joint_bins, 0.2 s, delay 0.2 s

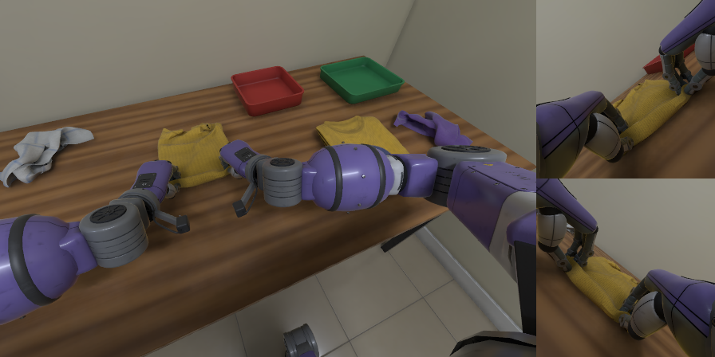R joints 76 46 -75 123 -4 -61 73, 528 -69 15, 42 12 -90, 87 24 43, 0, tips 16 47 120, 20 61 126, 2 59 125, -13 53 122. L joints 101 46 -103 122 -4 -63 93, 533 67 17, 41 -11 -90, -87 23 -43, 1, tips 17 -44 121, 20 -61 126, 4 -59 126, -13 -54 122. Torso joints 343. Base. Head -23 53. Camera 177 -28 434, 55 -23 -80, -38 -92 0

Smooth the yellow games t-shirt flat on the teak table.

134 128 131 133 140 120 123 0 128 128 128 128 128 128 128 128 128 128 128 128 134 130 131 134 138 126 122 0 128 128 128 128 128 128 128 128 128 128 128 128 128 128 128 128 128 128
